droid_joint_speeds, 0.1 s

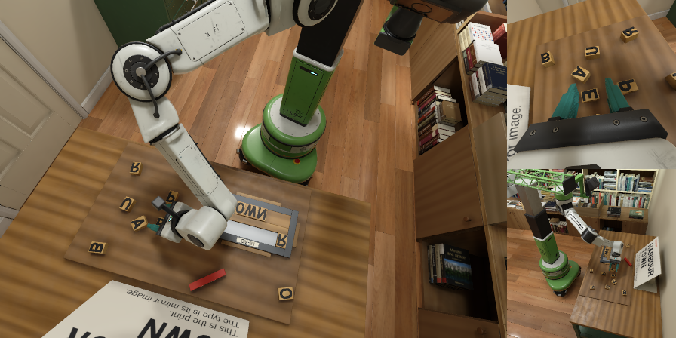R joints 33 85 -134 98 56 -93 -19, 846 -128 95, 13 -75 -65, -98 -17 0, 50. Torso joints 573. Base. Camera 862 155 794, -38 -16 -91, -49 87 6

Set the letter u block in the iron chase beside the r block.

[0.55, -0.23, 0.24, -0.24, -0.40, 0.09, -0.54, 0.47, -0.007, 0.000, 0.000, 0.00]
